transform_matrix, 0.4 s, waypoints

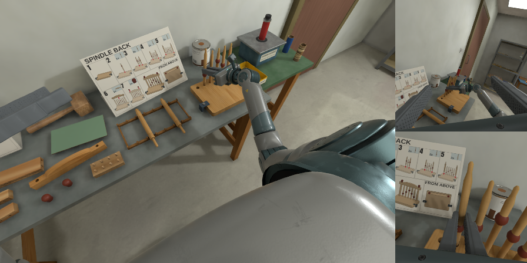R 739 -478 129, 92 16 -37, 17 -98 0, 13. L 477 64 457, 38 -92 -7, -82 -37 44, 128. Base. Camera 115 -39 706, 48 -30 -83, -53 -85 0
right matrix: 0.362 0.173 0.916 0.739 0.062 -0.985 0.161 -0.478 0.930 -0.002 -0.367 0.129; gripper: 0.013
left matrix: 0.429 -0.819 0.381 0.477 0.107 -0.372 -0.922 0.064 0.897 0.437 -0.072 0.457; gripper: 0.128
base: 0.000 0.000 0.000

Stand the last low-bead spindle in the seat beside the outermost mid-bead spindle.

right matrix: 0.362 0.172 0.916 0.737 0.061 -0.985 0.161 -0.477 0.930 -0.002 -0.367 0.097; gripper: 0.000
left matrix: 0.429 -0.819 0.381 0.477 0.108 -0.372 -0.922 0.064 0.897 0.436 -0.071 0.457
